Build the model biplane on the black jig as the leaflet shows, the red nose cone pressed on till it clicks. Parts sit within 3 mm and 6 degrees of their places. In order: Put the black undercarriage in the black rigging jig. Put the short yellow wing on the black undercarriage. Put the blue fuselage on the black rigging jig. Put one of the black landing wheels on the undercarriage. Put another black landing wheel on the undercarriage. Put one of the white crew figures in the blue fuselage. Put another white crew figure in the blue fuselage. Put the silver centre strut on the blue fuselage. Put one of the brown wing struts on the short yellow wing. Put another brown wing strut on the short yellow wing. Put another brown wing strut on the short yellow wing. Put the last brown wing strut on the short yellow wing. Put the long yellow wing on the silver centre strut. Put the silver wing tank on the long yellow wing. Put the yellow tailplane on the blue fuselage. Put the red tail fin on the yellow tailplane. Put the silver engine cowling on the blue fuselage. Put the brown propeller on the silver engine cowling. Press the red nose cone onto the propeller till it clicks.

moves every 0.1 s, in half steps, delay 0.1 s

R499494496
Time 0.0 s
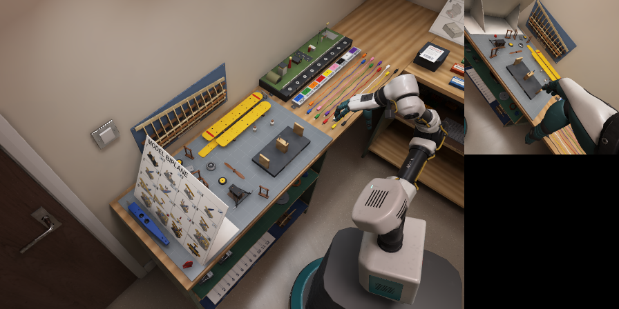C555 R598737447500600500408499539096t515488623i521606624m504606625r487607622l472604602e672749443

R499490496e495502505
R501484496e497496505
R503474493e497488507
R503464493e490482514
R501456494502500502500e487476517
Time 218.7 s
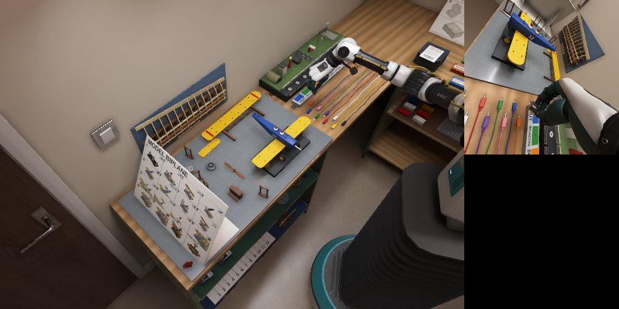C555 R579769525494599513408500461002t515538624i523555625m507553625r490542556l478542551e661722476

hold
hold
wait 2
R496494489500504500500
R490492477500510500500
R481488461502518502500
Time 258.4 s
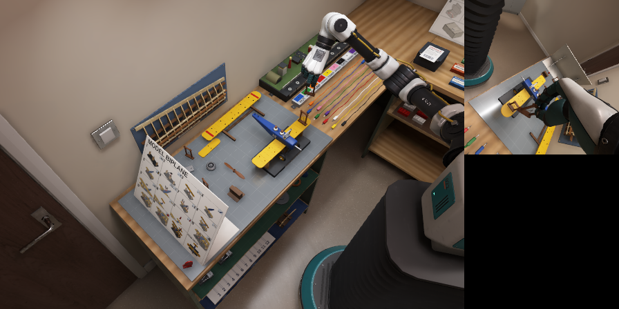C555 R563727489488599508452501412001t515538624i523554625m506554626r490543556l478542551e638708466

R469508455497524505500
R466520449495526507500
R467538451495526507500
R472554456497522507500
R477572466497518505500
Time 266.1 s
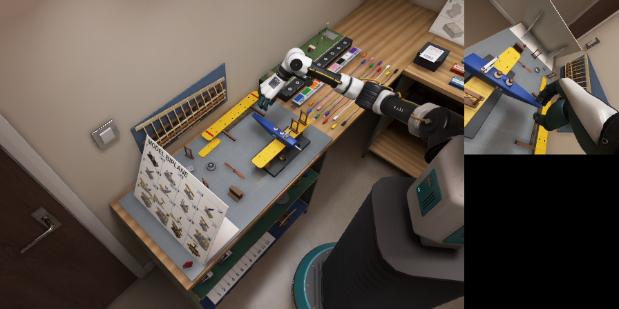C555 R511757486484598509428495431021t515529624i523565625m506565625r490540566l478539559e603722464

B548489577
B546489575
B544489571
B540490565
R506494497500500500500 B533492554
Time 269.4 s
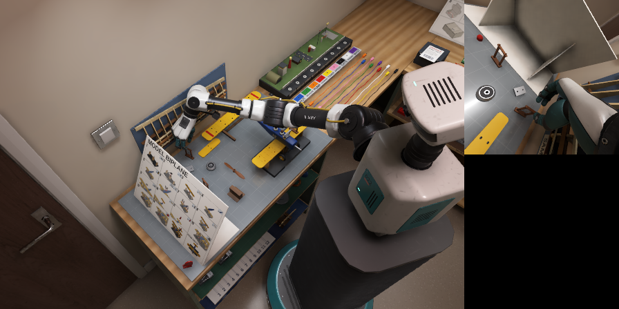C555 R437776456489599507445500417021t515529624i523565625m506565625r490540566l478539559e529725448

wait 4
R504494499
hold
hold
hold
R504504497
R501514496
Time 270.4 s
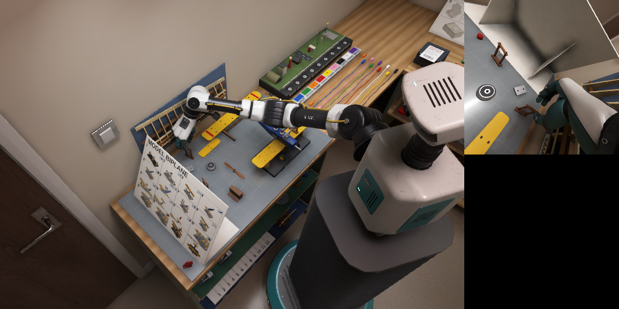C555 R437777456488599507445500416021t515529624i523565625m506565625r490540566l478539559e529725448

R501524496502498500500
R501526496
R504524497
R504516497
hold
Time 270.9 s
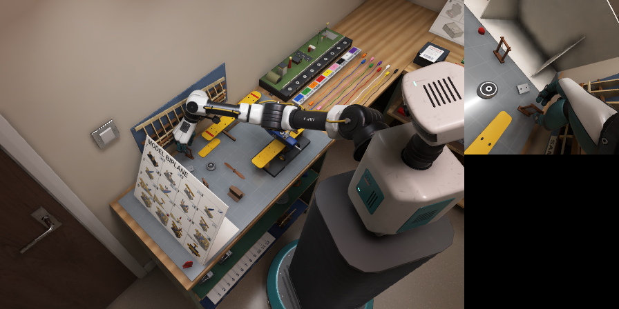C555 R437783456489599508446501416021t515529624i523565625m506565625r490540566l478539559e527726445

hold
hold
Rt500504500i500495500m500495500
hold
Rt500504500i500495500m500495500
Rt500504500i500495500m500495500
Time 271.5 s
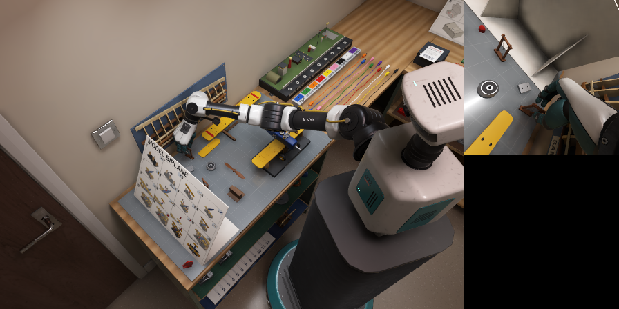C555 R437784456489599508446501416014t515532624i524560625m506561625r490540566l478539559e527726445

Ri500495500m500495500
Rt500503500i500495500m500495500
Rt500504501i500494500m500495500
Ri500495500m500495500
Rt500502499i500498499m500499499
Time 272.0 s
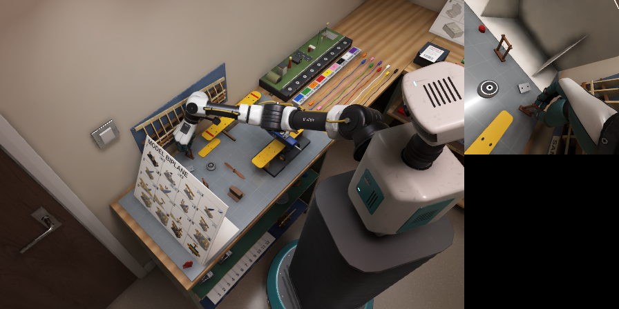C555 R437784456489599508446501416004t515535625i524554626m506554626r490540566l478539559e527726445

Rt501507497i499497498m500498498r500500499l500500499
Rt502512495i498496498m500496497r500500497l501500497
Rt502513495i498495498m500494497
R504496497i499493498m500493497r500500497
Ri499492497r500500497l501500498
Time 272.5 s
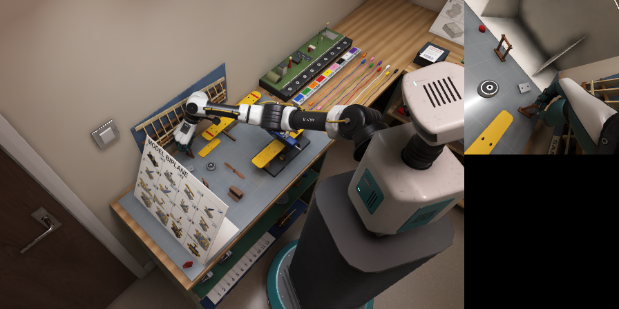C555 R437784456489599508446501416002t515537624i523554626m506554625r490540563l479539557e527726445

Rl500500498
Rt501512496r500500497l500500498
Ri498494498r500500497l500500498
hold
R504494497r500501498l500501498
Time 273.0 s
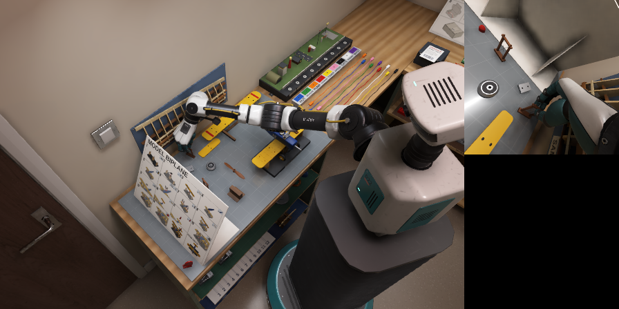C555 R437784456489599508446501416001t515537624i524553626m507553625r490540559l479540554e527726445

R504490497
R506482497
R508472499r499501499l500501499
R512460500
R522450500
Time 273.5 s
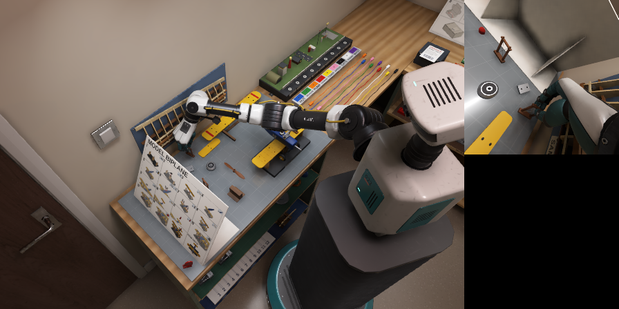C555 R437781456489599508446501416001t515537624i523553626m507553625r490541557l478541552e529726447

R532438498r500501499l500501499
R538426499
R536422497
R530426497498500500500
R520438496
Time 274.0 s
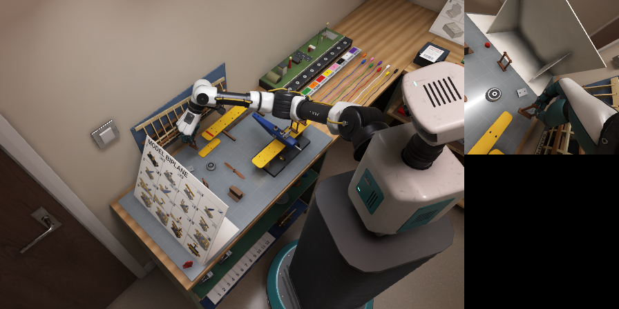C555 R444765456488599508446501416001t515537624i523553626m507553625r490542556l478542551e540720461

R510452498
R504466497
R502482498
hold
hold
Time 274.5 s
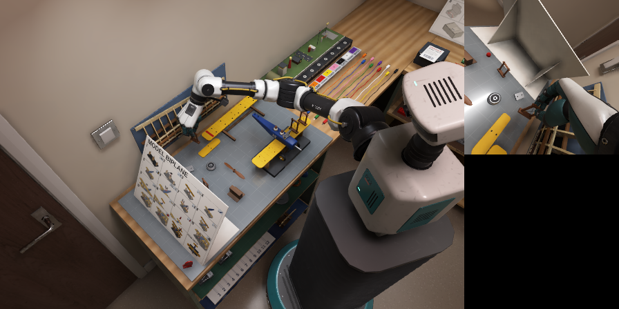C555 R446757456488599508446500416001t515537624i523553626m507553625r490542556l478542551e541716464

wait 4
R502498498
hold
hold
hold
B500500499
B499499493
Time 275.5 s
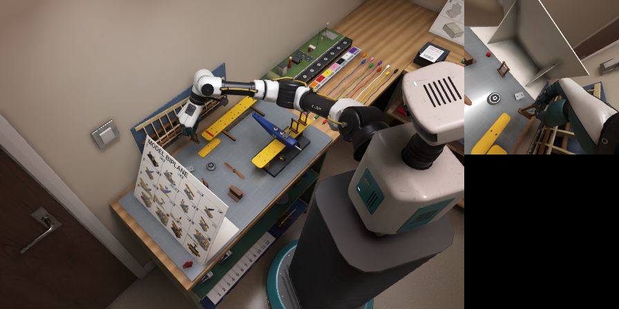C555 R446757456488599507446500416001t515537624i523553626m507553625r490542556l478542551e541716464

B498498480
B496496464
B495495450
B494494439
B493493431
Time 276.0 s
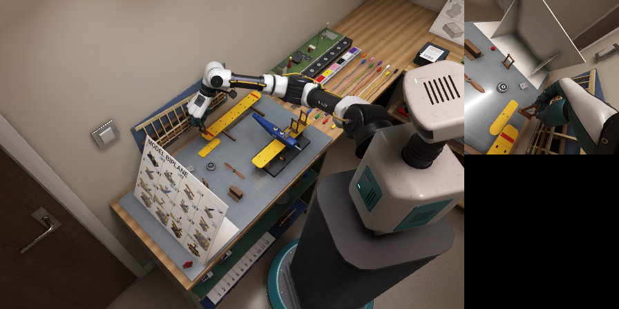C555 R459757475489599509437500423001t515537624i523553626m507553625r490542556l478542551e558716473

B492492425
B491492424
B492492424
B493493430
B493494437
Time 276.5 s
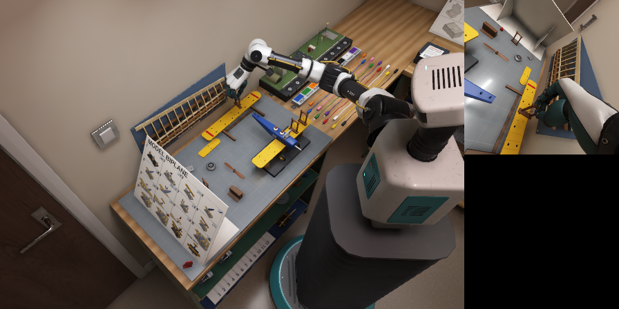C555 R499757511492599511418500442001t515537624i523553626m507553625r490542556l478542551e593716483

B494495449
B496496462
B498497477
hold
hold
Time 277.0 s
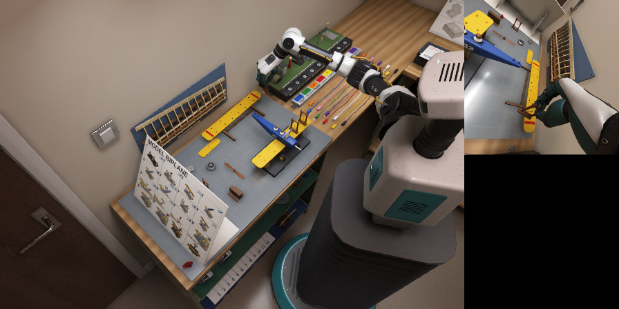C555 R524757526493599512411500455001t515537624i523553626m507553625r490542556l478542551e610716485

hold
hold
hold
hold
hold
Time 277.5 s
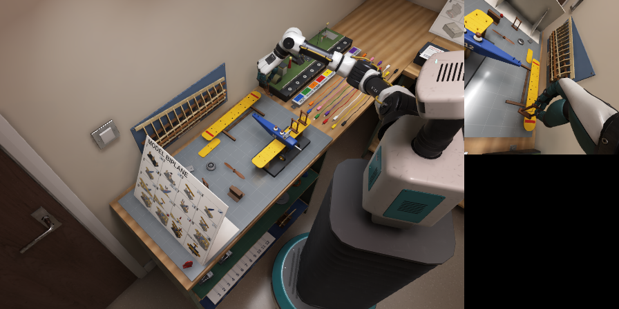C555 R523757526494599512411500455001t515537624i523553626m507553625r490542556l478542551e610716485

hold
hold
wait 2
R499490486500498500500
R499482472500496498500
R497472452498492498500
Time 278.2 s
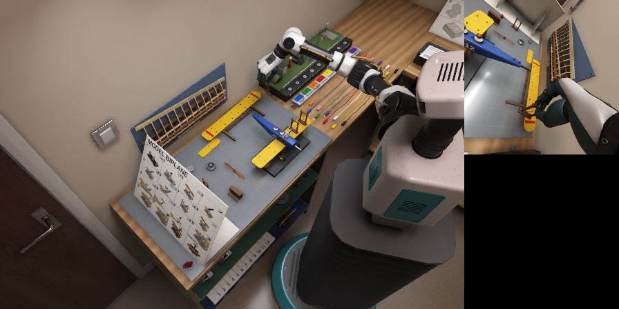C555 R523756524494599512412500453001t515537624i523553626m507553625r490542556l478542551e611715485

R494462436497488496500
R493452418497486496500
R490448402495484497500
R490452392495482497500
R489460386495482497500
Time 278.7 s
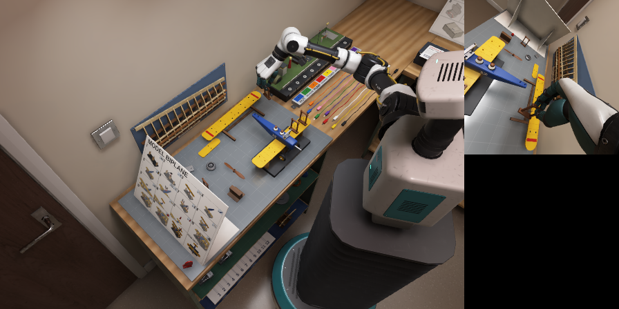C555 R522746503495599509418501443001t515537624i523553626m507553625r490542556l478542551e615710487

R488472382496484499500
R488484378496486501500
R488494378496486503500
R488500378496488503500
R488510380497490505500
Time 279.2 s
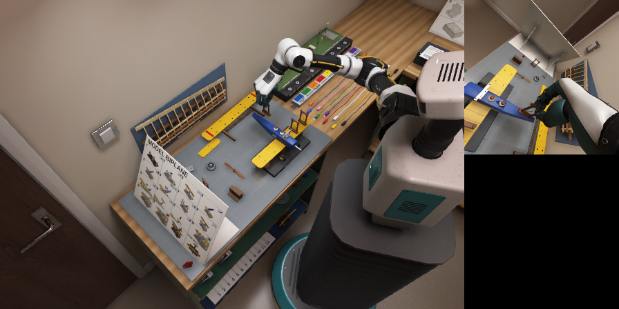C555 R519743474494600506426499433001t515537624i523553626m507553625r490542556l478542551e614717484

R486518383495492505500
R488530382495492507500
R489538386495494507500
R491544398497498507500
R490544414499500506500
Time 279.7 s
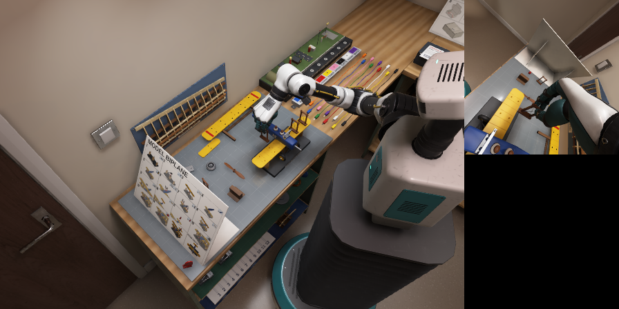C555 R517750447488599502429493430001t515537624i523553626m507553625r490542556l478542551e607743465

R494540434499500506500
R496532454499498504500
R498522476
R498516490
hold
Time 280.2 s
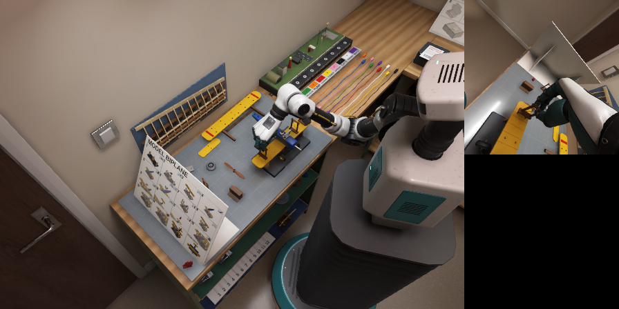C555 R516758437485599501430490429001t515537624i523553626m507553625r490542556l478542551e604755448

hold
hold
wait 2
R500500498
R498504500
R498508500
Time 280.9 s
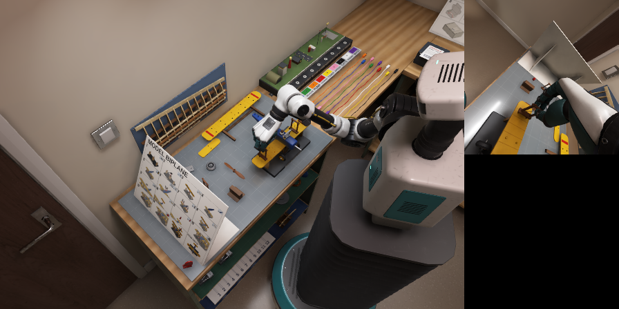C555 R515759437485599501430490429001t515537624i523553626m507553625r490542556l478542551e605755448

R500510498
R499510496
R499508496
R500508498
R500508498
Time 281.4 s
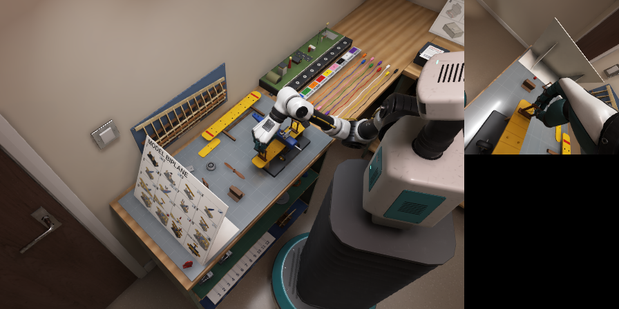C555 R515762438485599501430490429001t515537624i523553626m507553625r490542556l478542551e605756446

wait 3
Rt501506499i500497499m499497499
Rt501500500i500499500m500499500
Rt500498500i500502500m500502500
Rt500496500i500504500m501504500
Rt500496500i500505500m500505500
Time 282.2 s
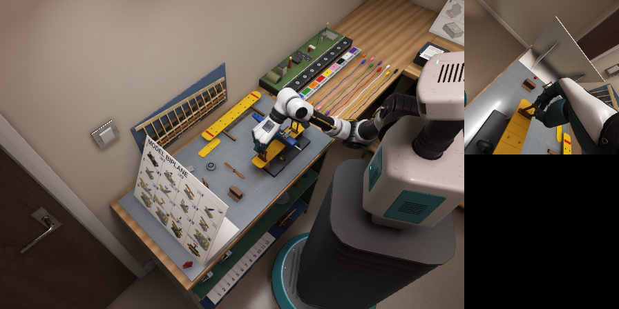C555 R515763438485599501430490429006t515534624i524555626m507555625r490542556l478542551e606756446

Rt500497500i500504500
Rt500501500i500505500m500504500r500500503l500498503
Rt500501500m500503500r500499504l500499503
R499494496r500498507l501498506
R499490496m499501500l501499503
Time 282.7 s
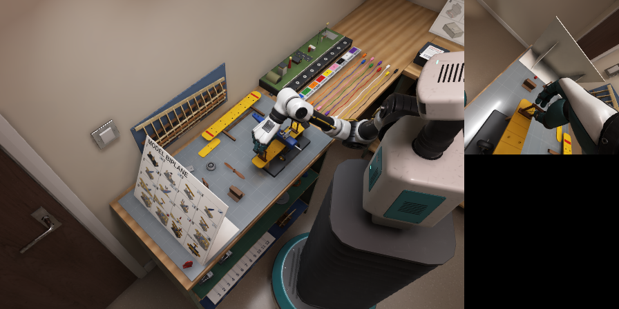C555 R515763438485599501430490429013t515533624i524561626m507561625r490541560l478541554e606756446

R500482498r500499505l501498503
R500474498r500500502l501499503
R500470498r500500502
R500472498l500500502
R500480498r500500501
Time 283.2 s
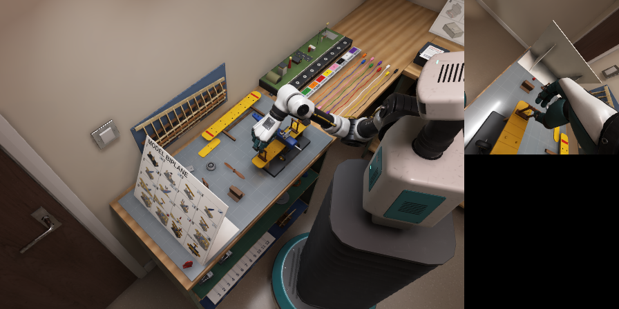C555 R515758438485599501430490429014t515532624i524561626m506561625r490540565l479539559e604754449

hold
hold
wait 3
R497498496
hold
hold
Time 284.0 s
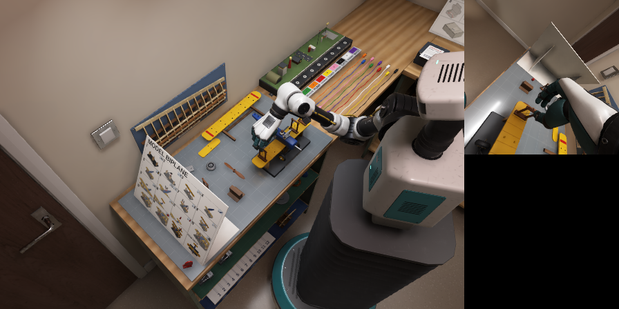C555 R515757438485599501430490429014t515532624i524561626m506561625r490540566l479539559e603754449

R500498498
hold
hold
R489494494500502500500t500496500i500503500m500504500
R478490490
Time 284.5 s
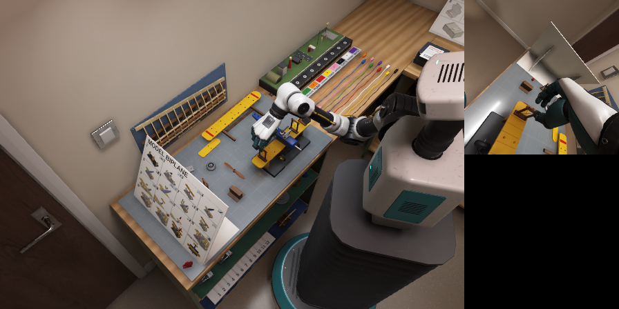C555 R515757438485599501430490429014t515532624i524561626m506561625r490540566l479539559e603755448

R458484481500504498500
R443480476499504496500
R423476469499506494500
R408476464501506492500
R399480460501506492500
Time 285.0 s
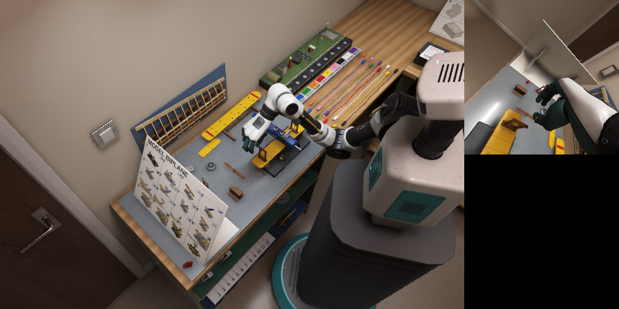C555 R502753433488599501427492432021t515529624i524564626m506565625r490540566l479539559e578756429

R397486458501506492500
R401500459501508494500
R404514463499508494500
R410532466499508494500
R417546469501508496500
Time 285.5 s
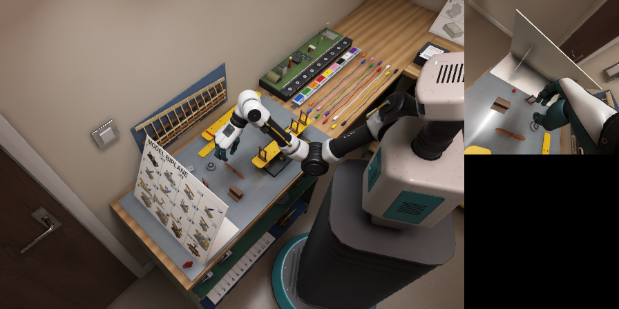C555 R478753423496600500423497437021t515529624i524564626m506565625r490540566l479539559e557745412

R426562471501506496500
R434572474500506498500
R447574479500504498500
R459568485500504500500
R472554489500504500500
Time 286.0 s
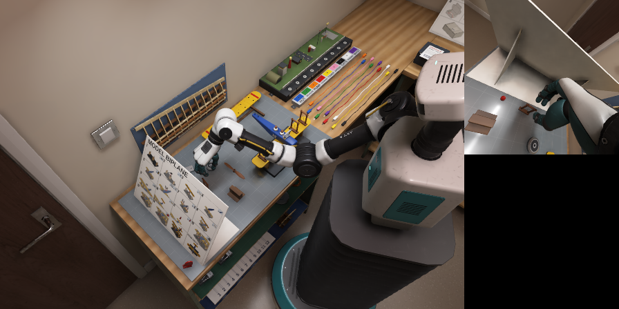C555 R461769417500600500420500439021t515529624i524564626m506565625r490540566l479539559e551739408

R482540493
R491524496
R498512498
hold
R502500500
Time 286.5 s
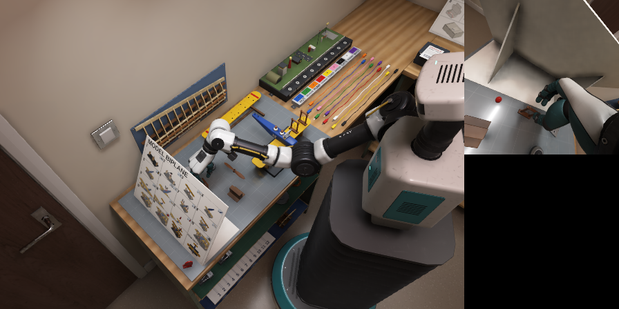C555 R457777415500600500420500441021t515529624i524564626m506565625r490540566l479539559e550739408

R502498498
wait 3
R502496498
R504494497
hold
hold
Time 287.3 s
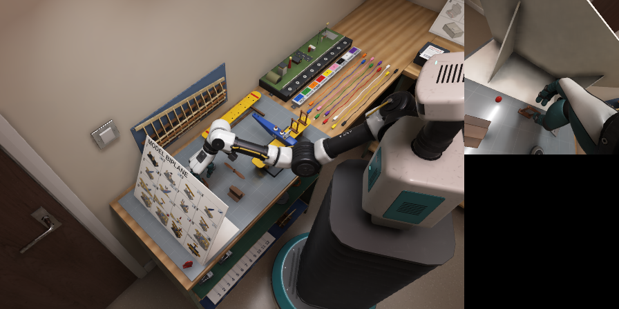C555 R458777415500600500419500441021t515529624i524564626m506565625r490540566l479539559e550739408

hold
R502506498
R502516498
R502524498
R502526498502500500500
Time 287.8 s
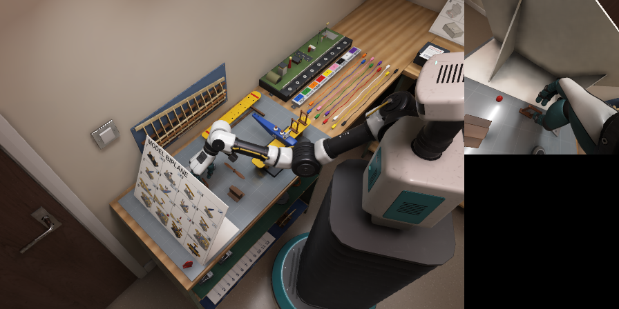C555 R458780415500600500419500441021t515529624i524564626m506565625r490540566l479539559e551739408

R502522498
R502516498
R502508498
hold
hold
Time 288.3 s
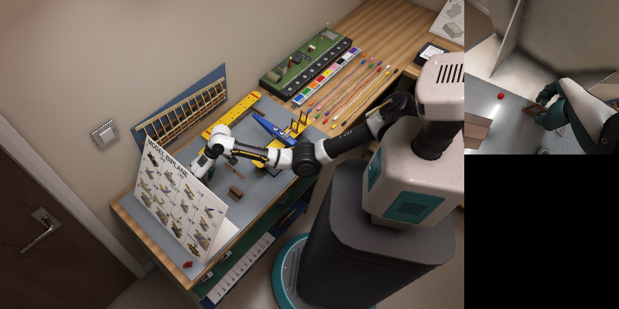C555 R458784415500600500420500441021t515529624i524564626m506565625r490540566l479539559e551739408

hold
Rt500505500i500493500m500495500
hold
Ri500493499m500495500
Rt500504500i500493499m500494500
Rt500504500i500494500m500495500
Ri500495500m500494500
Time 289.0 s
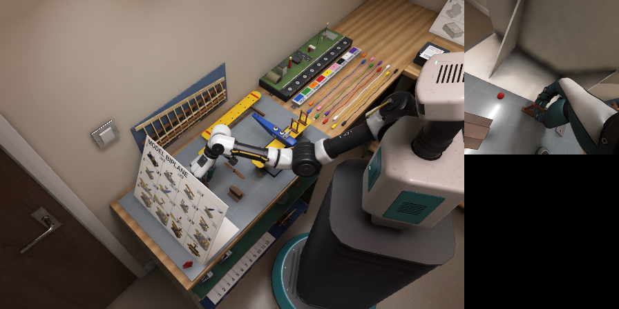C555 R458784415500600500420500441007t515534624i524555625m506558626r490540566l479539559e551740408

Rt500504500i500496500m500494500
Rt500502499i499498499m500499499
Rt501507498i499496499m500498498r500500499l500500499
Rt501512496i498495498m500496497r500500497l501500497
Rt501514495i498494497m500495497
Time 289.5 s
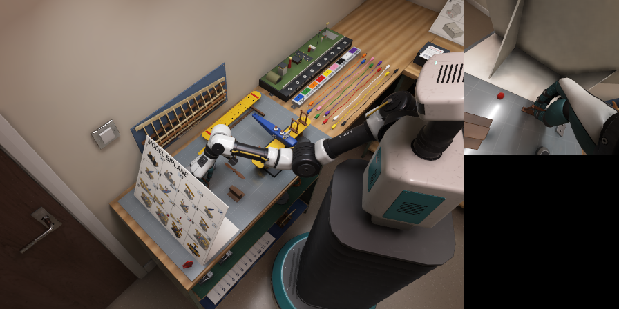C555 R458784415500600500420500441003t515536624i524552626m506555625r490540565l478539559e551739408

Ri498493497m499494497r500500497l501501497
Rr500500497l501501497
hold
Rr500500497l500500498
Rr500500497l500500498
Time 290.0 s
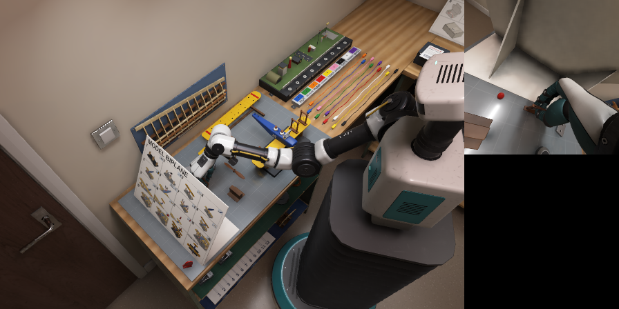C555 R458784415500600500420500441001t515537624i524552625m506554625r490540560l479540554e551740408

R502494498
R502490498
R502480500t502512496r500501498l500501499
R504470501
R510456510501502504500
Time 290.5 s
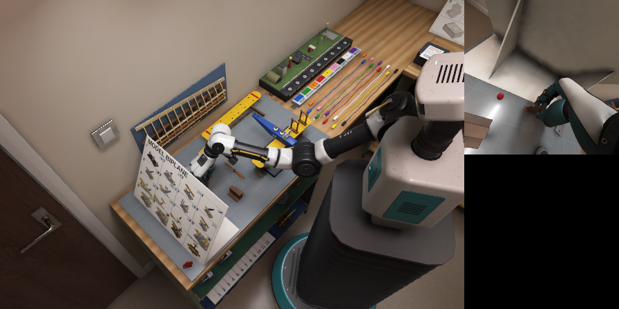C555 R458781416500600500419500441001t515537624i524552625m506554625r490541557l479540552e551739408

R520446521501502508500
R531438535502504512500m500495498r499501499l500501499
R539432548503506514500
R550430560503510516500
R557430567503510518500i498492497r500502499
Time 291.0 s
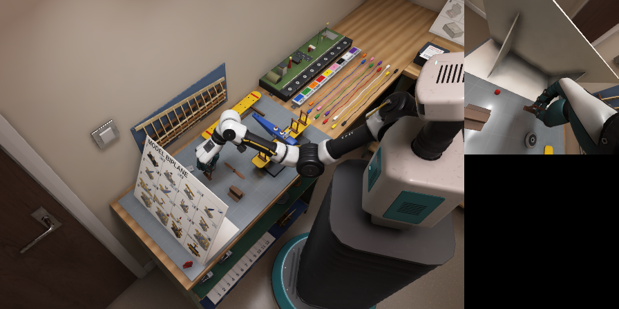C555 R465767426490599502417493445001t515537624i524552625m506554625r490541556l478542551e558746412

R567438567505508517500
R575450563506506513500
R584464558507504507500
R591474552506502501500
R598484545507498495500
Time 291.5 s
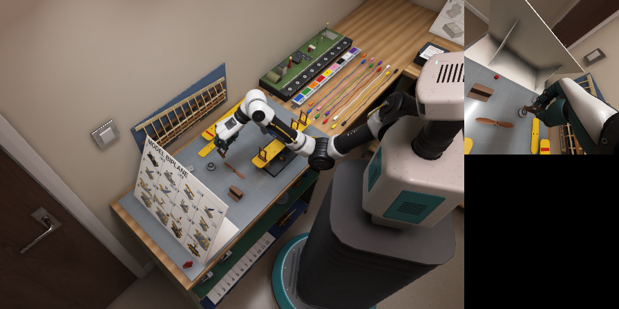C555 R483756442480598508415487448000t515537624i524551625m506554625r490543556l478542551e573754426

R605492538506496491500
R605496527505494485500
R603498520502492479500
R599498508499488472500
R593498499496486468500
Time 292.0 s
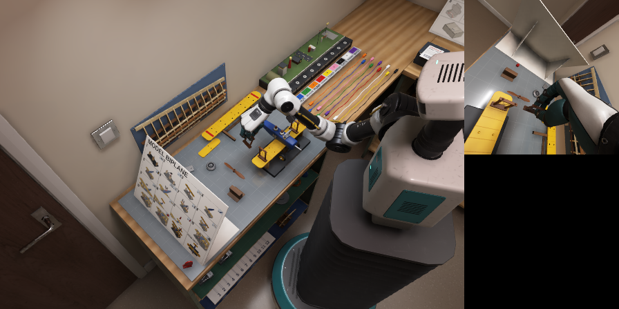C555 R509755449493599511418500443000t515537624i524551625m506554625r490543556l478542551e593754447

R582502493497488470500
R568508492495490472500
R549512491496492478500
R533512494497494484500
R517510495
